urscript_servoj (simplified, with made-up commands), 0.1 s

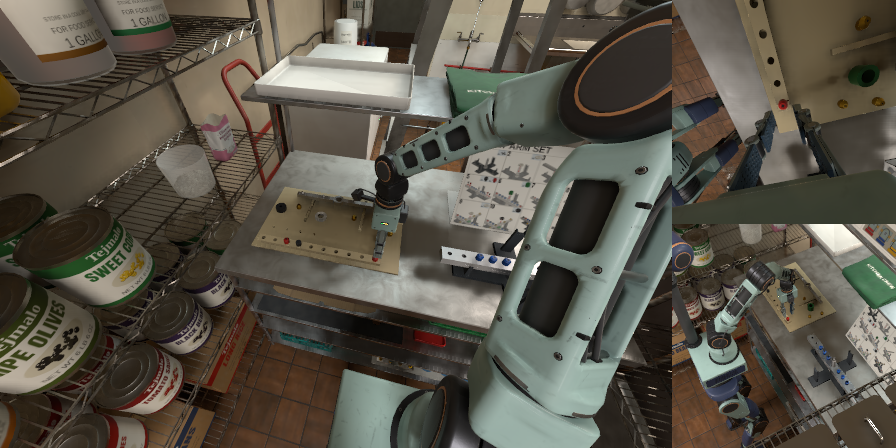R joints 16 34 41 114 -33 44 -45, 450 134 89, 0 -1 -100, 100 0 0, 34. Torso joints 424. Base. Camera -4 154 678, 65 16 -75, 24 -97 0
servoj([0.2717, 0.5948, 0.7225, 1.9921, -0.5719, 0.7670, -0.7790])
rq_move(193)
set_torso([0.424])
set_base([0.000, 0.000, 0.0000])

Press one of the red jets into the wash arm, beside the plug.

servoj([0.2685, 0.5965, 0.7239, 1.9908, -0.5706, 0.7625, -0.7769])
